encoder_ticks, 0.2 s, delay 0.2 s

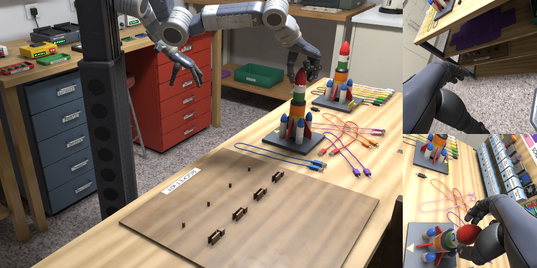R joints -44 30 55 80 0 -69 -43, 550 -96 1017, 0 -1 -100, 87 49 0, 42, tips 15 19 124, 23 75 126, 6 76 125, -10 40 63, -22 39 57. L joints 66 -41 18 94 58 -62 -112, 125 254 856, 0 0 -100, -100 0 0, 96, tips 15 12 123, 21 -106 124, 4 -106 125, -13 -107 122, -28 -104 102. Torso joints 813. Base. Camera 417 -1309 1428, -13 88 -45, 99 14 -1
1543,2386,2677,2961,2044,1264,1562,42,15,19,124,23,75,126,6,76,125,-10,40,63,-22,39,57,2801,1579,2257,3113,2705,1343,768,96,15,12,123,21,-106,124,4,-106,125,-13,-107,122,-28,-104,102,813,0,0,2048

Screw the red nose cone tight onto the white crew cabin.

1793,2515,2548,2725,2161,1014,1035,42,15,18,124,23,75,126,6,76,125,-10,40,66,-21,39,58,2801,1579,2257,3112,2705,1343,767,96,15,12,123,21,-106,124,4,-106,125,-13,-107,122,-28,-104,102,814,0,0,2048
